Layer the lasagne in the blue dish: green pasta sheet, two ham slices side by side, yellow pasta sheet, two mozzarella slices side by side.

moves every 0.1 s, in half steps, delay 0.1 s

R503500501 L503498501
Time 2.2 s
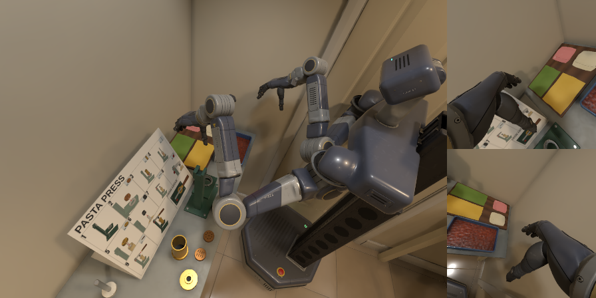C548 R570632445500600500422500563096t515488623i521606624m504606625r487607622l472604602e601626371 L490642393500600500578500437096t515512623i521394624m504394625r487393622l472396602e523639316

R503494501 L503492501
R503480501e498482501 L503478501e500482500
R504462500e500464500 L504462500e500464500
R504452500e498454501 L504452500e500456500
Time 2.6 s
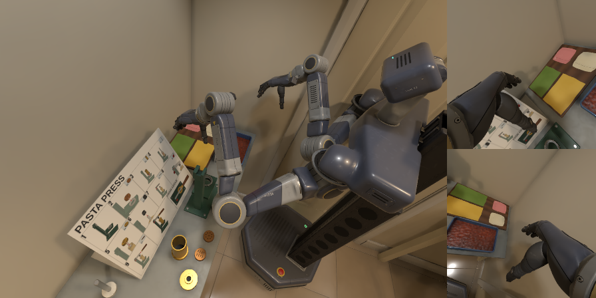C548 R570627445500600500422500563096t515488623i521606624m504606625r487607622l472604602e601622371 L490637393500600500578500437096t515512623i521394624m504394625r487393622l472396602e522634317

R504452500e498456501 L504452500e499456503
R503456501e498458501 L503456501e501458502
R503470501e502466499 L503468501e502466499
R503488501
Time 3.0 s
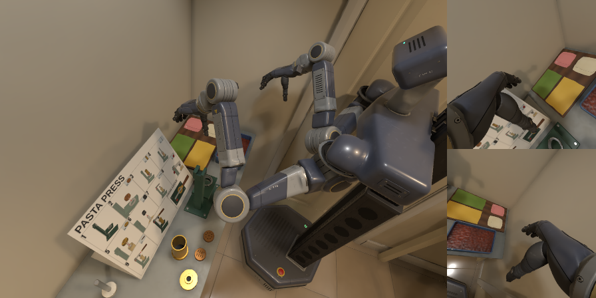C548 R570618445500600500422500563096t515488623i521606624m504606625r487607622l472604602e601612371 L490628393500600500578500437096t515512623i521394624m504394625r487393622l472396602e522625317

hold
hold
hold
L503496501
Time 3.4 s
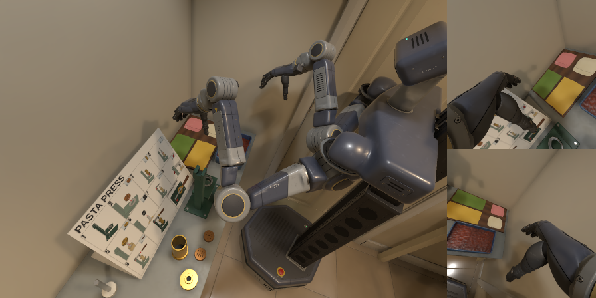C548 R570618445500600500422500563096t515488623i521606624m504606625r487607622l472604602e601612371 L490628393500600500578500437096t515512623i521394624m504394625r487393622l472396602e523625316

L503494501
L504478500
L504458500
L504440500
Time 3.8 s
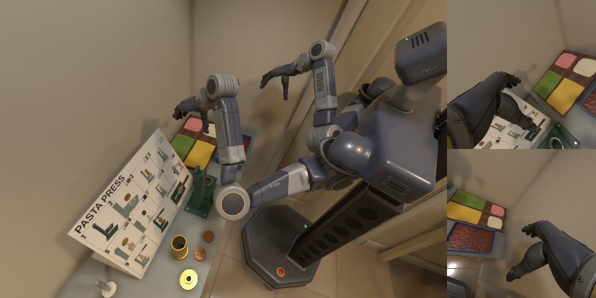C548 R570618445500600500422500563096t515488623i521606624m504606625r487607622l472604602e601612371 L490625393500600500578500437096t515512623i521394624m504394625r487393622l472396602e522624317

L504428500
L505426501e491438505
L504430500e496426493
L503442498e500442496
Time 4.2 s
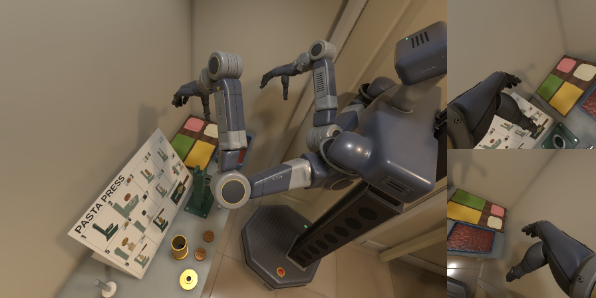C548 R570618445500600500422500563096t515488623i521606624m504606625r487607622l472604602e601612371 L490610393500600500578500437096t515512623i521394624m504394625r487393622l472396602e520613319

L504456500
L505476501
L503492501
hold
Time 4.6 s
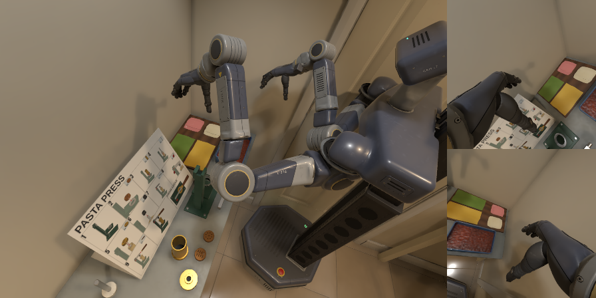C548 R570618445500600500422500563096t515488623i521606624m504606625r487607622l472604602e601612371 L490602393500600500578500437096t515512623i521394624m504394625r487393622l472396602e520604320

hold
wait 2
L505498501
L507498500
hold
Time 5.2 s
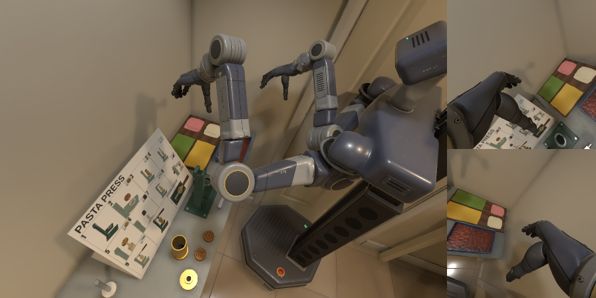C548 R570618445500600500422500563096t515488623i521606624m504606625r487607622l472604602e601612371 L491602393500600500578500437096t515512623i521394624m504394625r487393622l472396602e520604320

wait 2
Rm500499500
Ri498500500m500485500r500492501l500499501
Ri496500500m500453485r500462496l502480507
Ri495500500m501445465r502438471l505448498
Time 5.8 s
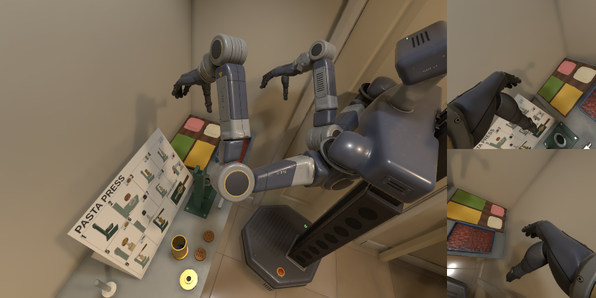C548 R570618445500600500422500563092t515488623i519605624m504584623r487592623l472599605e601612371 L491602393500600500578500437096t515512623i521394624m504394625r487393622l472396602e520604320

Rm502460454r502448450l507438471
Ri498500500m502484465r503476452l505460452
Rr501496474l502488464
Rl500501484
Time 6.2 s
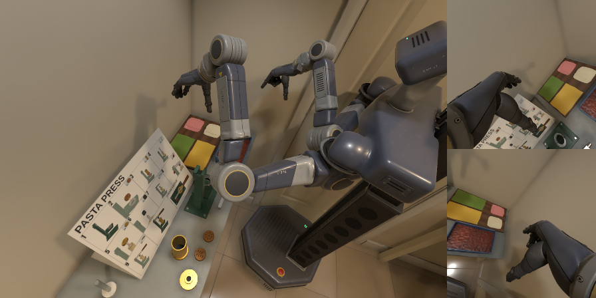C548 R570618445500600500422500563072t515488623i515605624m506544576r490540569l479538565e601612371 L491602393500600500578500437096t515512623i521394624m504394625r487393622l472396602e520604320

Rr500500498
Rr500500499l500501497 B500503503
B499511512
L501498497 B498522525
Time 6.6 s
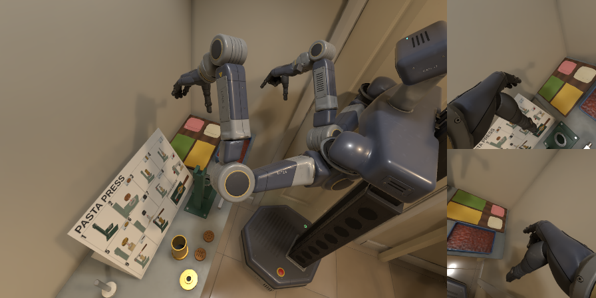C548 R568618443500600499421500562072t515488623i515606624m506544574r490540566l478539560e600612369 L490602390500600500579500438096t515512623i521394624m504394625r487393622l472396602e519604316

B497533537
B497542547
B496549555
R500498496 L500500496501500502500 B495553559
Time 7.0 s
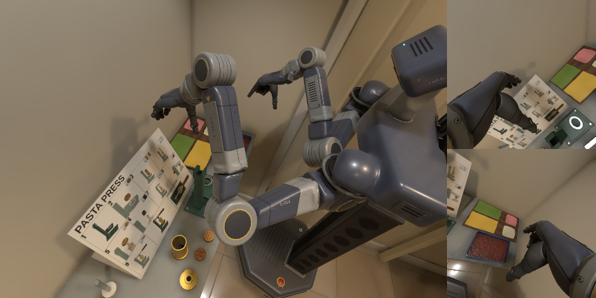C548 R548618417500600500414500550072t515488623i515606624m506544574r490540566l478539560e590612348 L478602353500600500586500450096t515512623i521394624m504394625r487393622l472396602e518604285

B494555560
L507496502 B494553559
B494549556
B496542549
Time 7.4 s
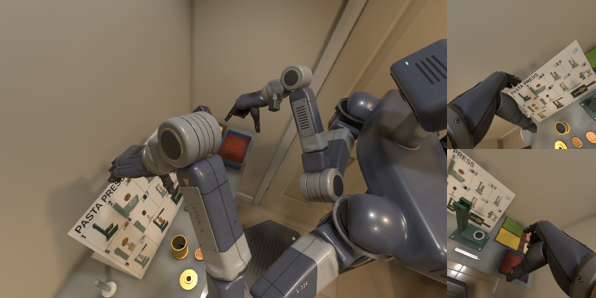C548 R530618383501600500407500536072t515488623i515606624m506544574r490540566l478539560e584612326 L471602308500600500593500464096t515512623i521394624m504394625r487393622l472396602e520604253

B497534539
B498524527
B499513514
hold
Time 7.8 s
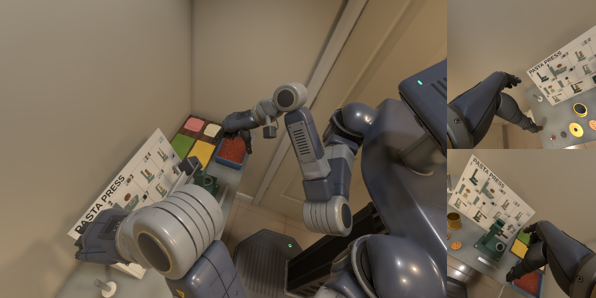C548 R521618359501600501403500526072t515488623i515606624m506544574r490540566l478539560e580612305 L470602278500600500597501475096t515512623i521394624m504394625r487393622l472396602e527603225

hold
hold
hold
hold
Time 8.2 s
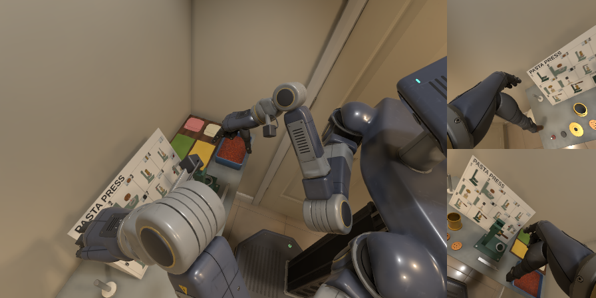C548 R522618360500600500403500526072t515488623i515606624m506544574r490540566l478539560e580612305 L471602280499600499597500474096t515512623i521394624m504394625r487393622l472396602e527604225

hold
L504498502
hold
hold
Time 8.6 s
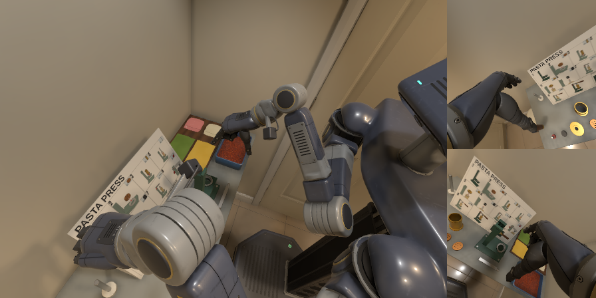C548 R521618359500600500403500526072t515488623i515606624m506544574r490540566l478539560e580612305 L471602279500600500597500475096t515512623i521394624m504394625r487393622l472396602e527604224

hold
hold
R497498506500506500500
R488498517498516500500
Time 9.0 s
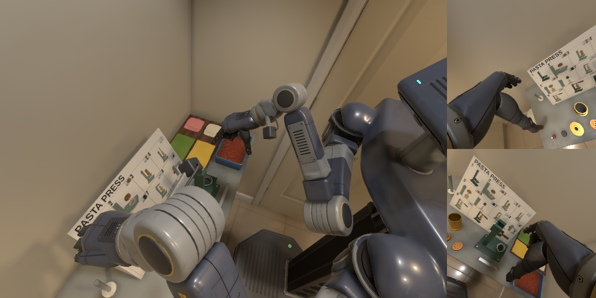C548 R521618360500600500404500527072t515488623i515606624m506544574r490540566l478539560e580612305 L471602279499600500597500474096t515512623i521394624m504394625r487393622l472396602e527604224

R477498533494526501500
R469496546492536501500
R462494556492546501500
R455496567492554503500
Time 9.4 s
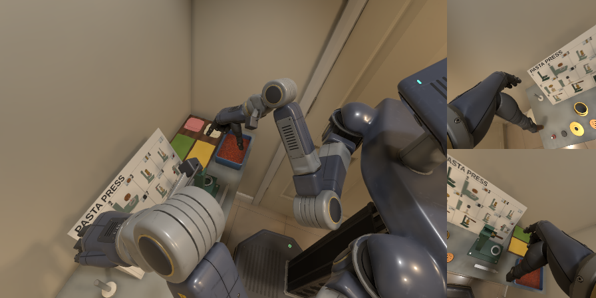C548 R514617369500600495414502552072t515488623i515606624m506544574r490540566l478539560e571611310 L471602279499600500597500475096t515512623i521394624m504394625r487393622l472396602e527604224

R452496580493560507500e446496540
R450494592493564511500e445492546
R451494602494568515500e442494557
R453496610494568517500e444498558
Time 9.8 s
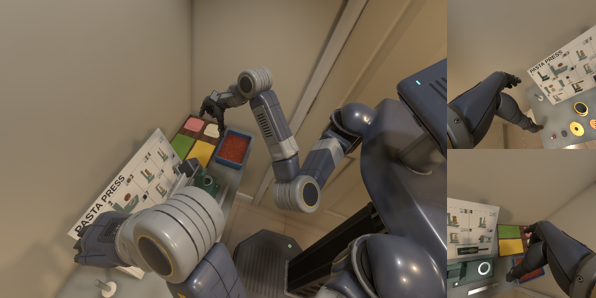C548 R502616388490599492448502586072t515488623i515606624m506544574r490540566l478539560e559610320 L471602279499600500597500475096t515512623i521394624m504394625r487393622l472396602e527603224

R458500613496566519500e447498564
R464496613498564520500e451500568
R472496612500560522500e457496567
R479500605500554522500e464498562
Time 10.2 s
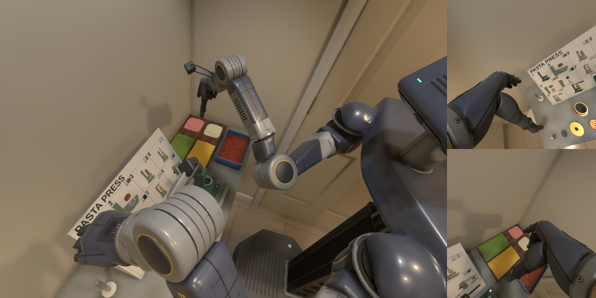C548 R492616413473596499494500600072t515488623i515606624m506544574r490540566l478539560e548609335 L471602279499600500597500475096t515512623i521394624m504394625r487393622l472396602e527603224

R484498594502548522500e470496558
R489496584502540520500e477498551
R493498569502530516500e481498546
R499498550501522512500e488500534
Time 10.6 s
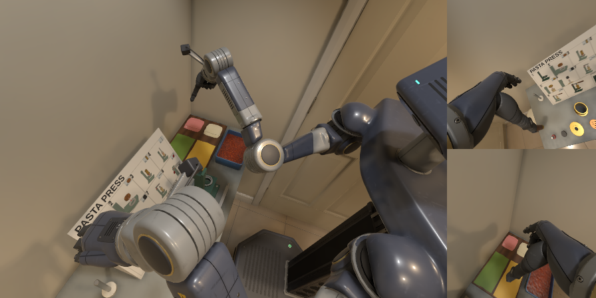C548 R489615430462592509523500597072t515488623i515606624m506544574r490540566l478539560e544608344 L471602279500600500597500474096t515512623i521394624m504394625r487393622l472396602e527604224

R501498532503514508500e492500521
R502500514502508504500
R502500504500502502500
hold
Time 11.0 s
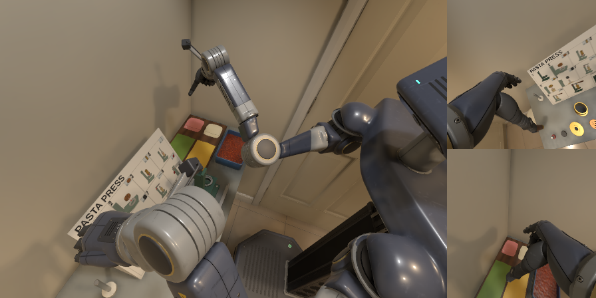C548 R488615436459590514532500595072t515488623i515606624m506544574r490540566l478539560e542608348 L471602279500600500597500475096t515512623i521394624m504394625r487393622l472396602e527604224

hold
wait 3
R506498501
hold
hold
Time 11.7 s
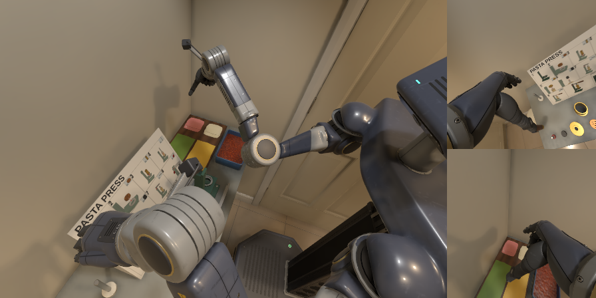C548 R489615436459590514531500595072t515488623i515606624m506544574r490540566l478539560e542608348 L471602279500600500597500475096t515512623i521394624m504394625r487393622l472396602e527604224

R502502502t500501500i500499500
R498520502t500509502i500491502
R492540505t500512501i500488501
R485560508t500515501i500485501
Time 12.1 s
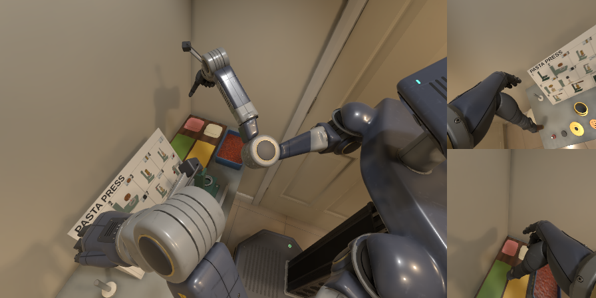C548 R487619437459590513531500595060t515496625i515597625m506544574r490540566l478539560e542611348 L471602279499600500597500475096t515512623i521394624m504394625r487393622l472396602e527604224

R481576508t500511500i500488500e502538504
R479588508t500511500i500488500e504542504
R477596509t500512500i500489500e505550510
R477600511t500505500i500496500r500500499e506554515
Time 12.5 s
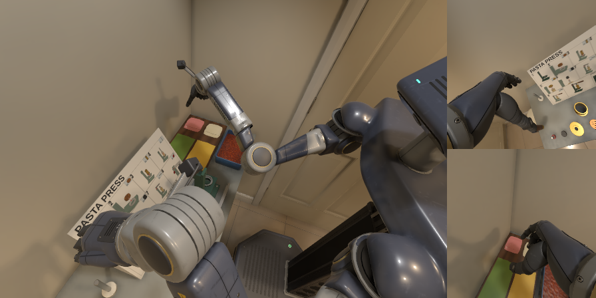C548 R482638438459590513531500595036t515511625i515581625m506544574r490540566l478539560e543621349 L471602279500600500597500475096t515512623i521394624m504394625r487393622l472396602e527604224

R479600510t501516498i501485498m500500497r500500497l501500498e506548517
R481600508t500502500i500498500m500499500r499500500l501500500e508544515
R483600508i500499500m500500501r500500501
R485600506t499496501i499506501
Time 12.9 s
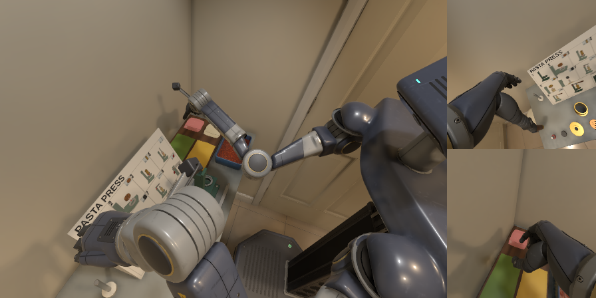C548 R477661440459590514531500595026t515517624i516575625m506543574r490540566l479539559e545631352 L471602279500600500597500475096t515512623i521394624m504394625r487393622l472396602e527604224

R487596505
R492584505
R498568502498502500500e506520515
R500548500
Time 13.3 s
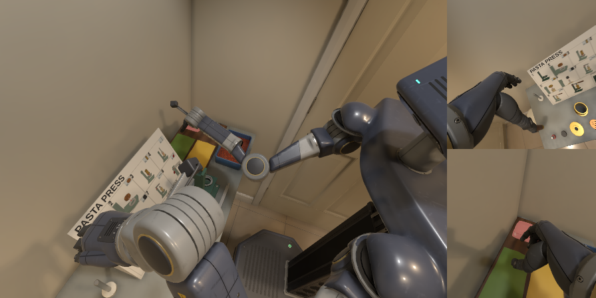C548 R475680441459590513532501595029t515516625i515577626m506544575r490540566l479539560e547639356 L471602279500600500597500475096t515512623i521394624m504394625r487393622l472396602e527604224

R502532502
R502516502
hold
hold
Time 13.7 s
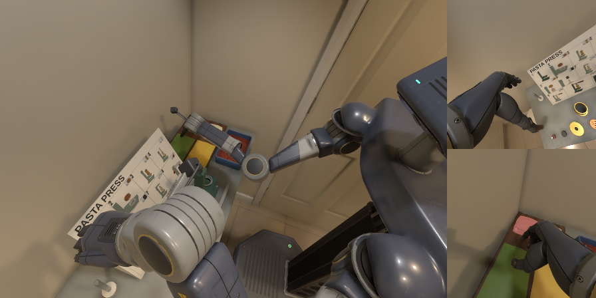C548 R474684441459590513532501595029t515516625i515577626m506544575r490540566l479539560e548641357 L471602279500600500597500475096t515512623i521394624m504394625r487393622l472396602e527604224

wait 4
R502498500
hold
hold
hold
R502510502
R502522502
R502532504500498502500
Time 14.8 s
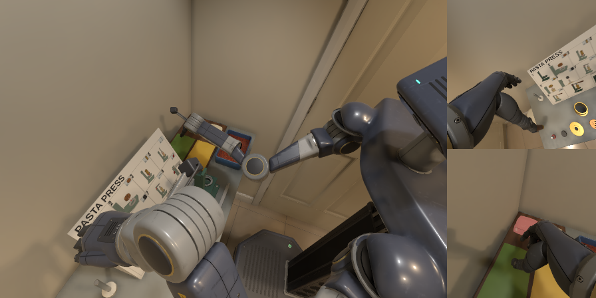C548 R474686441459590513532501595029t515516625i515577626m506544575r490540566l479539560e548642358 L471602279500600500597500475096t515512623i521394624m504394625r487393622l472396602e527604224

R502534504
R504534502
R502528502
R502522502
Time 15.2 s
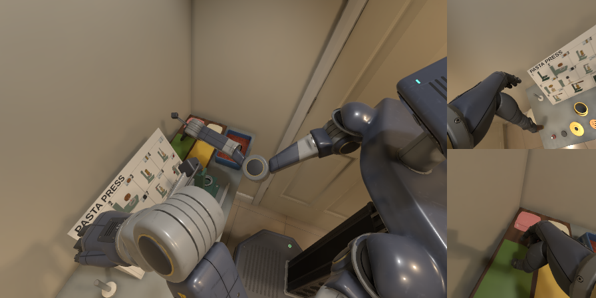C548 R474693441458590513531501595029t515516625i515577626m506544575r490540566l479539560e550645360 L471602279500600500597500475096t515512623i521394624m504394625r487393622l472396602e527604224

R504514500
R504506500
hold
hold
